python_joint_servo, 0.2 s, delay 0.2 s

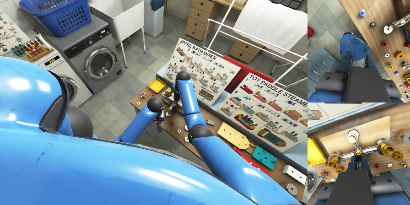R joints -29 33 62 0 -95 51, 557 48 107, 0 -1 -100, -38 -92 1, 17. L joints -20 -11 124 0 -113 47, 335 120 130, 0 0 -100, 45 -89 0, 44. Torso joints 811. Base. Camera 90 25 868, 44 18 -88, 39 -92 0
right.servo_j([-0.507, 0.570, 1.087, -0.006, -1.660, 0.898])
right.gripper.move(0.017)
left.servo_j([-0.358, -0.196, 2.172, 0.000, -1.976, 0.825])
left.gripper.move(0.044)
torso.move(0.811)
base.move(0.000, 0.000, 0.000)

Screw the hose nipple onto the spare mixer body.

right.servo_j([-0.508, 0.568, 1.096, -0.006, -1.668, 0.898])
right.gripper.move(0.028)
